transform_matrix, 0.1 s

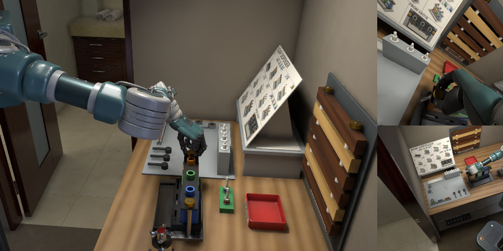R 565 -137 139, 0 0 -100, 79 -61 0, 19, tips 14 29 124, 24 64 125, 6 63 125, -10 40 61, -21 39 56. Base. Camera 125 -987 750, 40 79 -47, 90 -44 2
matrix: 0.609 0.793 -0.002 0.565 0.793 -0.609 0.002 -0.137 0.000 -0.003 -1.000 0.139; gripper: 0.019; thumb: 0.014 0.029 0.124; index: 0.024 0.064 0.125; middle: 0.006 0.063 0.125; ring: -0.010 0.040 0.061; little: -0.021 0.039 0.056
base: 0.000 0.000 0.000

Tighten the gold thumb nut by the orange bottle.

matrix: 0.912 0.409 -0.004 0.565 0.409 -0.912 -0.003 -0.136 -0.005 0.001 -1.000 0.139; gripper: 0.005; thumb: 0.015 0.033 0.123; index: 0.023 0.062 0.125; middle: 0.006 0.062 0.124; ring: -0.010 0.040 0.063; little: -0.020 0.039 0.057
